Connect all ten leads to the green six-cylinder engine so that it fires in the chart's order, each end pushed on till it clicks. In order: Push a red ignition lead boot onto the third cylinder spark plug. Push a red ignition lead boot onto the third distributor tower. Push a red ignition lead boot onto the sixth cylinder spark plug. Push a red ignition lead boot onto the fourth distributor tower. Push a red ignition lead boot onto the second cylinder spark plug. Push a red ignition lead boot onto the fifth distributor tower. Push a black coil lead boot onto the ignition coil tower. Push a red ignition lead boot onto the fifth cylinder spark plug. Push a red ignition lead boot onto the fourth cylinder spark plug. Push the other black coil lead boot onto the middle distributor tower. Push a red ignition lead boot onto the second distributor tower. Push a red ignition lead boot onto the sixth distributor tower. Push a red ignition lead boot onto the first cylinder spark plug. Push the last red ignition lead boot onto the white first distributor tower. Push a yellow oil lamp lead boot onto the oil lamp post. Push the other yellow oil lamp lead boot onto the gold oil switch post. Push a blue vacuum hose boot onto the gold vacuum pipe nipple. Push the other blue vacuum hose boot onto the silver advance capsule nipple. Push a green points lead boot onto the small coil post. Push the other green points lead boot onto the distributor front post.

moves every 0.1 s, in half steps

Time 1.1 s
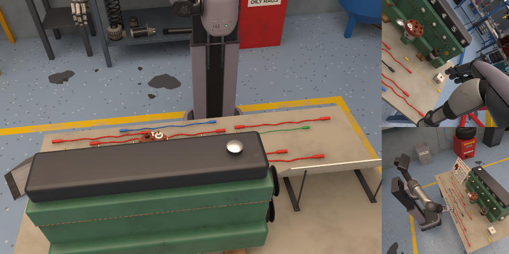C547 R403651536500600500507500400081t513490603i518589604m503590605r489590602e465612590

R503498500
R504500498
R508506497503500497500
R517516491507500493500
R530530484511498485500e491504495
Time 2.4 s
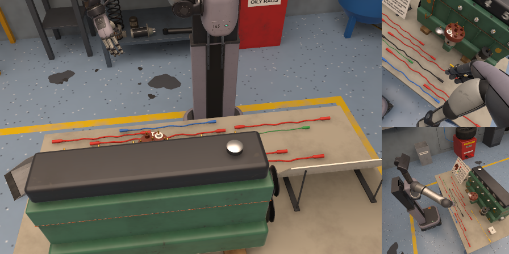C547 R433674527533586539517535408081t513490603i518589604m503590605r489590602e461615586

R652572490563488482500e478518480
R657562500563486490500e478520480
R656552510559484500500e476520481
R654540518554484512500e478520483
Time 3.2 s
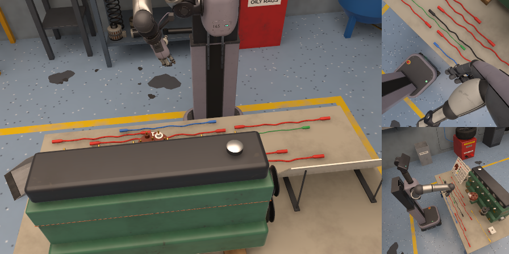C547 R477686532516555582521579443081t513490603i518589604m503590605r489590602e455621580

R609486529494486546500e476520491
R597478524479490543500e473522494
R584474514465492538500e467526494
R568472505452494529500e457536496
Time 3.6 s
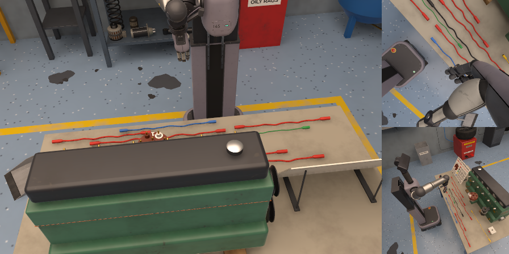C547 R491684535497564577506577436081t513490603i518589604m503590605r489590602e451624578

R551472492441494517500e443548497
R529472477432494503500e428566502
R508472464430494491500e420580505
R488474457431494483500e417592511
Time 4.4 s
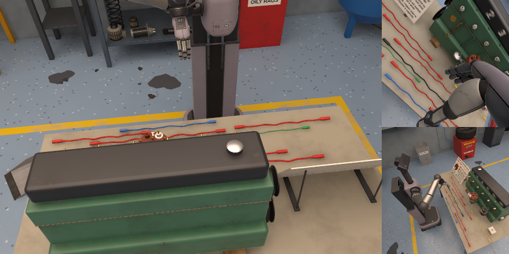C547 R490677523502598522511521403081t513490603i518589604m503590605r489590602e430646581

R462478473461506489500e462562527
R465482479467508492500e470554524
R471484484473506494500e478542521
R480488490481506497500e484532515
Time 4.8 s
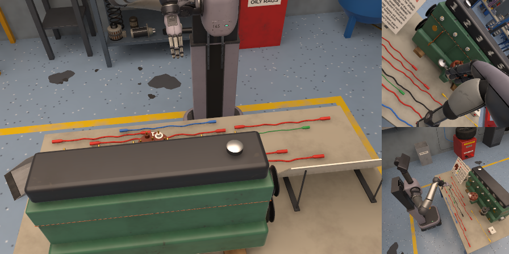C547 R485674519507600504508503400081t513490603i518589604m503590605r489590602e425655585

R488492495
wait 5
R503498500
hold
hold
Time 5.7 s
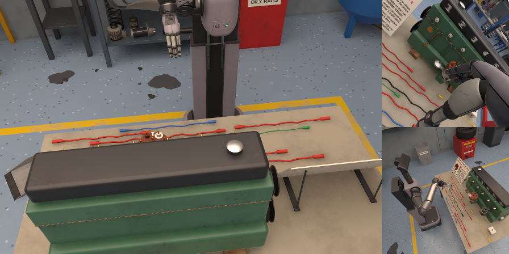C547 R483674518507600501507500400081t513490603i518589604m503590605r489590602e424657586

Rt505509502m500490501r500494501
Rt504514502i501492502m500487501r499487503
Rt502527503m499487501r499487502
Rt500528501i500491502m499487499r500487501
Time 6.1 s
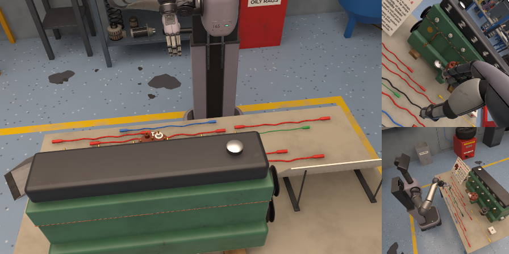C547 R483674518507600501507500400058t516508606i519582606m503577606r489578604e424657586

Rt500524500i500492502m500487499r500490500
Rt501519498i499492501m501487498r501491499
Ri500495500m501488497r500493499
Ri500500499m501488497r500495499
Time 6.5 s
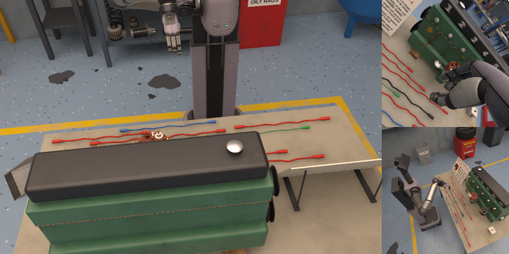C547 R483674518507600501507500400024t517531605i518573607m504560604r489567604e424657586

Ri500498500m500488496r500496498
Ri500496500m500489495
Ri500495500m500489495
Rm501490494
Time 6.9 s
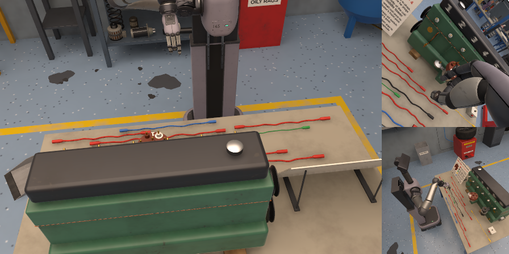C547 R483674518507600501507500400013t517532605i518570607m504546598r489563602e424657586

Ri500497499m501490493
Ri500497499m500491493
Ri500497499m500491492 B501500500
Ri499497499m499492492 B510499501
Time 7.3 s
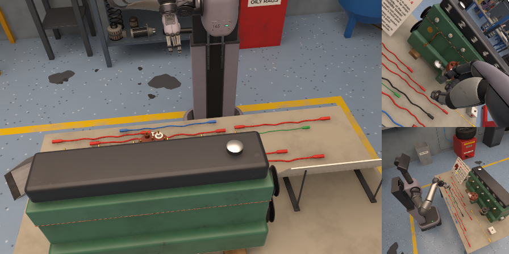C547 R483674518507600501507500400006t517532605i518566606m504535589r489563602e424657585

Rm500493491 B525498503
R504502493500500500500m500493491 B540498505
Rm501494491 B547497507
Rm501496492 B546497507
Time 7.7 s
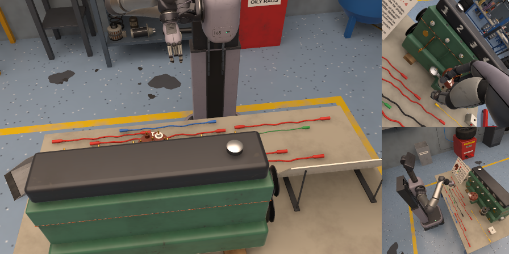C547 R486674500507600501508501400001t517532605i518565605m504526578r489563602e425657570

Rm501498494 B536498505
Rm500500495 B519499502
Rm500500496
Rm500501496
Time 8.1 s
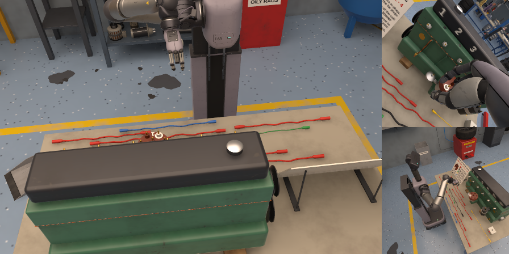C547 R486674494507600501509500400000t517532605i517565605m505526572r489563602e425657560

Rm500501496
Rm500501496
Rm500501496
Rm500501496
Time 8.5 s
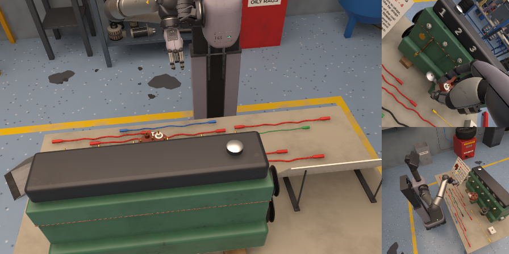C547 R486674494507600501509500400001t517532605i517565605m505527567r489563602e425657560

Rm500502497
hold
hold
hold
R503500500
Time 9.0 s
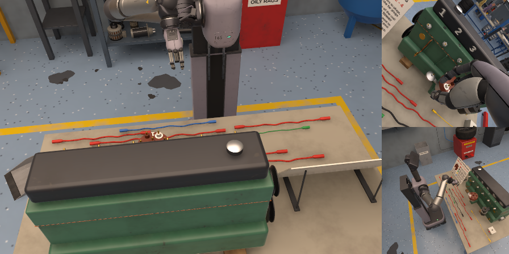C547 R486674494507600501509500400002t517532605i517565605m505529564r489563602e425657560

R501508501e500510500
R501520501e500522500
R501538501e499538501
R503552500e499550501
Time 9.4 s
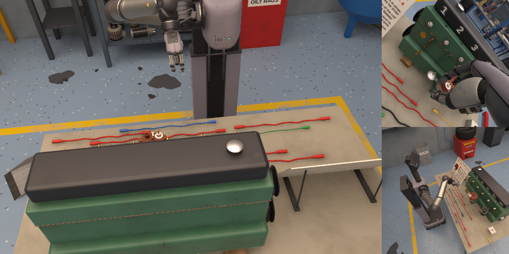C547 R486677494507600501509500400002t517532605i517565605m505529564r489563602e425660560

R503564500e499560501
R503568500e499564501
R503564500e499564501
R501560501e500562500
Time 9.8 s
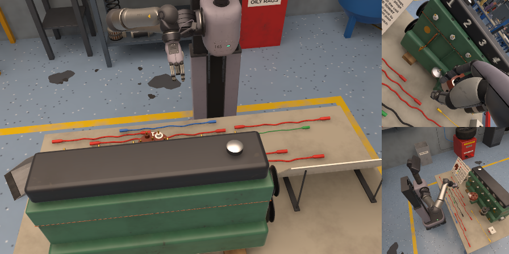C547 R486688494507600501509500400002t517532605i517565605m505529564r489563602e425669560

R501558501e500560500
R501554501e500558500
R503556500e500558500
R503556500e500558500
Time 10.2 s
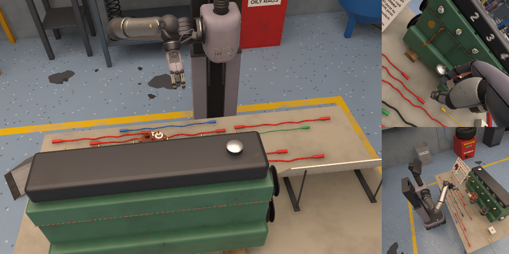C547 R486697494507600501509500400002t517532605i517565605m505529564r489563602e425678560

R503556500e500558500
R503558500e500558500
R501558501e500558500
R501554501e500556500
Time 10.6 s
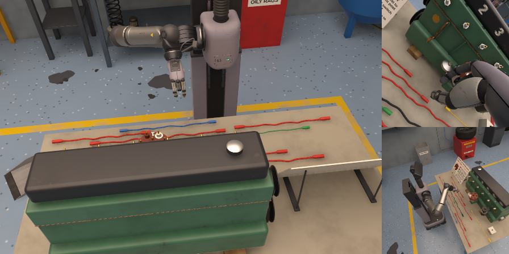C547 R486706494507600501509500400002t517532605i517565605m505529564r489563602e425687560

R501552501e500554500
R503548500e500552500
R503544500e501550499
R503536500e503544500
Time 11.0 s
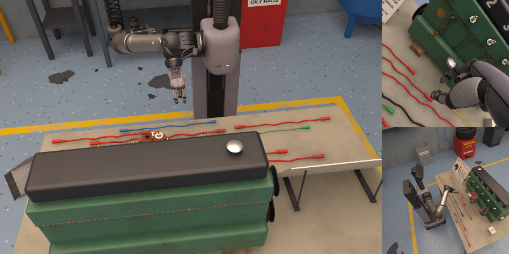C547 R486713494507600501509500400002t517532605i517565605m505529564r489563602e425695560

Re503528500
R501510501
hold
hold
hold
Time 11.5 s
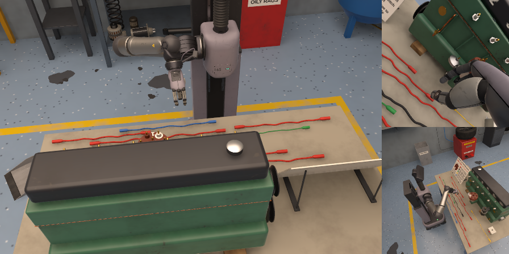C547 R486715494507600501509500400002t517532605i517565605m505529564r489563602e425699560

R469532507
R437562516
R408590524
R397602527
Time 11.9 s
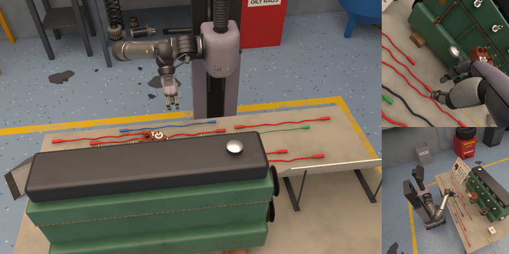C547 R477724496507600501509500400002t517532605i517565605m505529564r489563602e422707565

R394606528
R394606528
R394606528
R394606528
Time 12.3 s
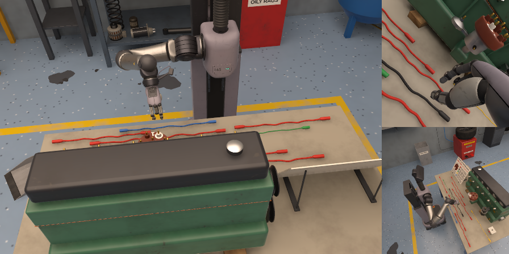C547 R462738500508600500509500400002t517532605i517565605m505529564r489563602e420728579

R394606528
R392606529
R391604528
R397600527
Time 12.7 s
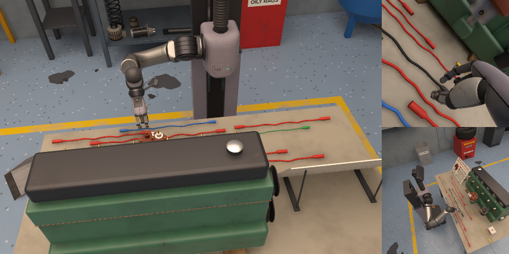C547 R443757505507600501509500400002t517532605i517565605m505529564r489563602e424742593

R425574520
R457544512499500501500
hold
hold
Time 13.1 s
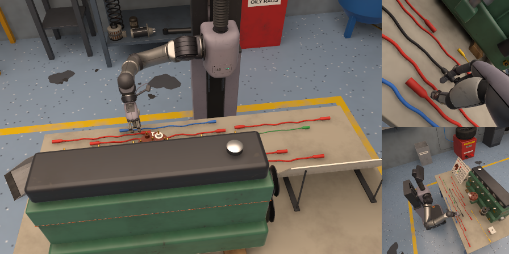C547 R436764507507600500509500400002t517532605i517565605m505529564r489563602e427746599

hold
hold
R512514505
R520530510
R523538513
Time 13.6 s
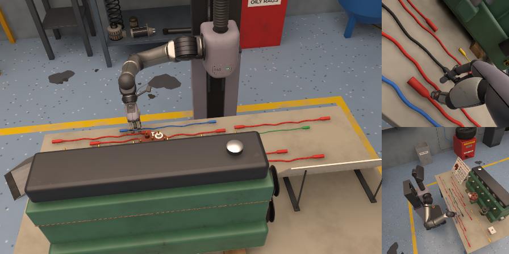C547 R436766507507600500509500400002t517532605i517565605m505529564r489563602e428747600

R520538510
R513530506
R509526502
R504522501
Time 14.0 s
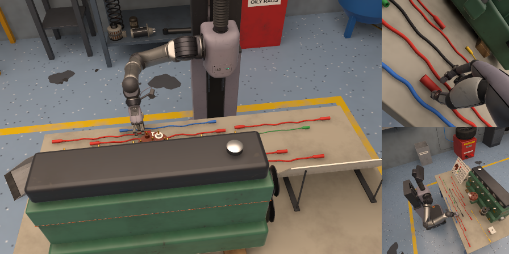C547 R439772509507600500509500400002t517532605i517565605m505529564r489563602e429748603

R503520500
R501514501
hold
hold
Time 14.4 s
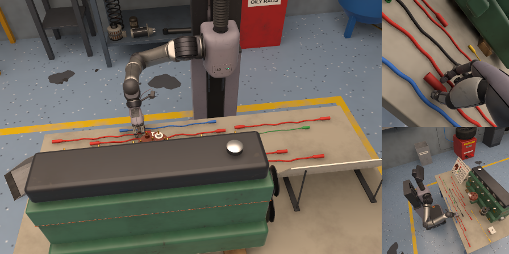C547 R439774509507600500509500400001t517533604i517565605m505529564r489563602e429749604

R501504499
hold
hold
R501500499
R501498499t501500500
Rt501501500
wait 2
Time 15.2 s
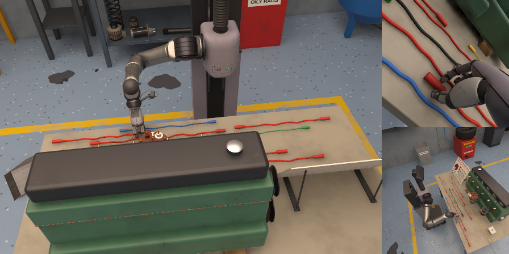C547 R439774509507600500509500400001t517533604i517565605m505529564r489563602e429748603

Ri501496501
Rt500499500i502496501
hold
Ri501496501
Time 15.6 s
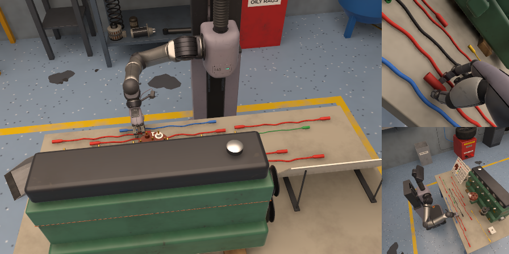C547 R439774509507600500509500400000t517533604i519561606m505529564r489563602e429748603

Rt499499500i501496500
Ri500496500
Ri499494500
hold
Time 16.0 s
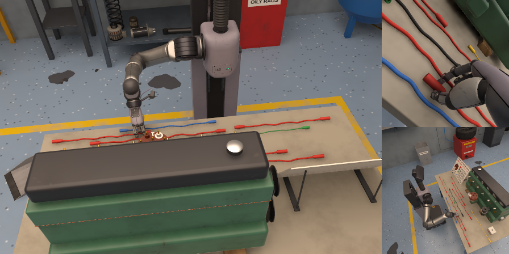C547 R439774509507600500509500400000t517532605i520558607m505529564r489563602e429748603

hold
Rt500501500i500497499
Rt500502500
Rt501504500
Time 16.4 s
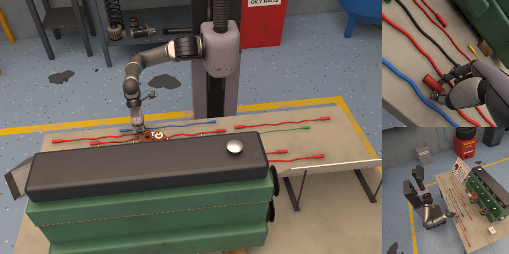C547 R439774509507600500509500400000t517531605i519556607m505529564r489563602e429748603

Rt501506499
Rt501507499
Rt501507498
Rt501504498
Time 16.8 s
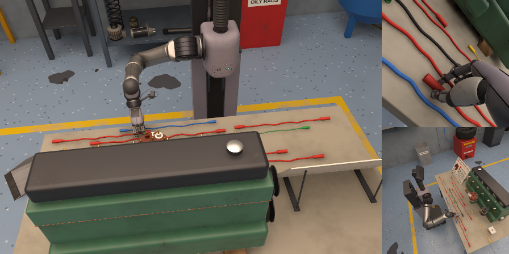C547 R439774509507600500509500400000t517533605i519557607m505529564r489563602e429748604

R501498499t501499499
Rt500496500
Rt501497500
Rt501499499
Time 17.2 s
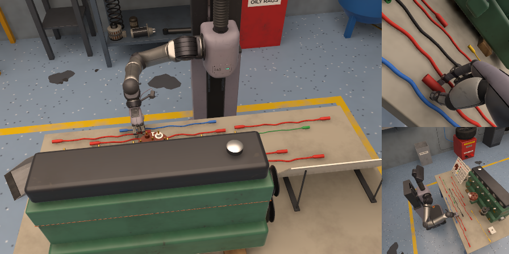C547 R439774509507600500509500400000t517530605i519556607m505529564r489563602e429748603

hold
hold
hold
hold
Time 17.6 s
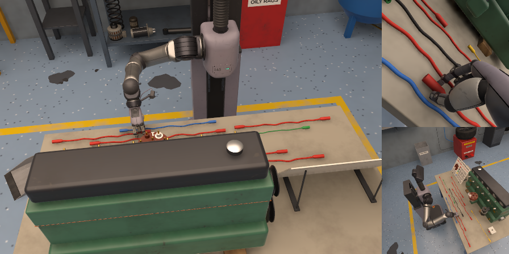C547 R439774509507600500509500400000t518529604i519555606m505529564r489563602e429748603

Rt499501501i499500500
Rt498505501i499493499
Rt497503501
Rt497505500
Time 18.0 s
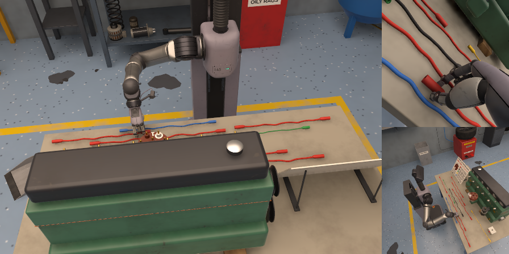C547 R439774509507600500509500400000t516530606i519553607m505529564r489563602e429748603

Rt499511498
Rt502515496
Rt502512496
Rt501507497
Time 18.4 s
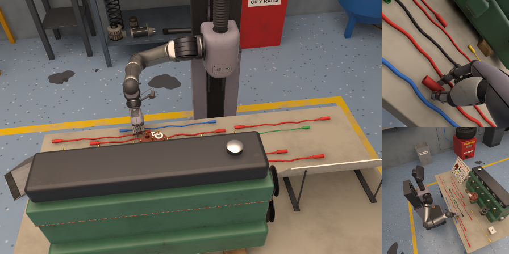C547 R439773509507600500509500400000t515533606i519556607m505529564r489563602e429748603

Rt501502498i499493498
hold
hold
Rt502504499
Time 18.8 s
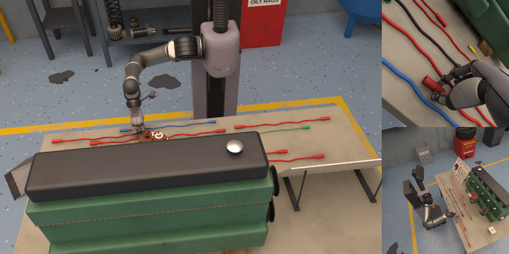C547 R439774509507600500509500400000t515531605i519554607m505529564r489563602e429748603

Rt504507499
Rt505510498
Rt504513496
Rt503515495
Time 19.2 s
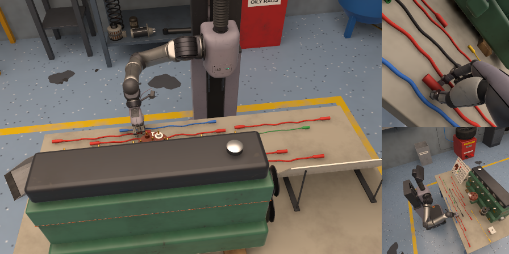C547 R439774509507600500509500400000t518532605i519555607m505529564r489563602e429748603

Rt501512495
R500498500501500496500
R500494500503500481500
R497490500504500466500
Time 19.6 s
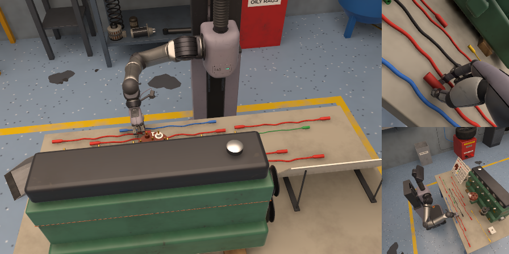C547 R439773509509600501509500400000t518535604i519558607m505529564r489563602e429748603

R496488499505500456500e504514487
R493488499505500450500e504516484
R494488497505500447500e505518483
R493488499505500447500e502514483
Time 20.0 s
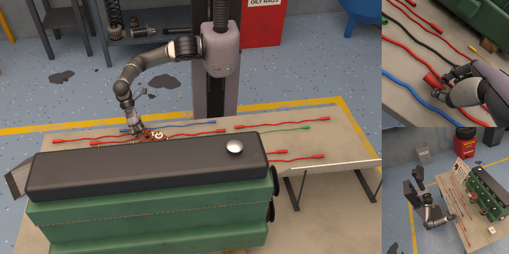C547 R439772509534594503509500400000t518535604i519558607m505529564r489563602e430750601

R494488497505500447500e502514480
R496488499505500447500
R496488499505500447500
R497488500505500447500
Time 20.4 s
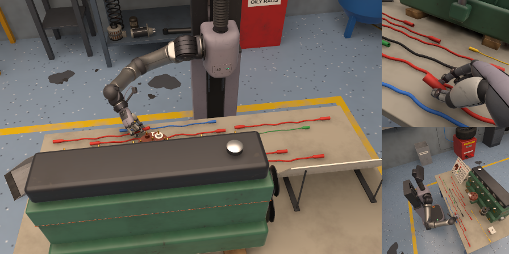C547 R439770509559581506509500400000t518535604i519558607m505529564r489563602e430752598

R496488499505500447500
R497488500506500449500e505516477
R496490499506500449500e506518478
R499490499506500449500e505516480
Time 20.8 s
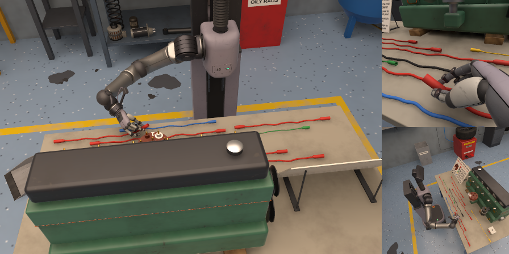C547 R438767509579561507509500400000t518535604i519558607m505529564r489563602e430754595

R499492499506500446500e499504486
R500492500505500450500e497500489
hold
R500496500
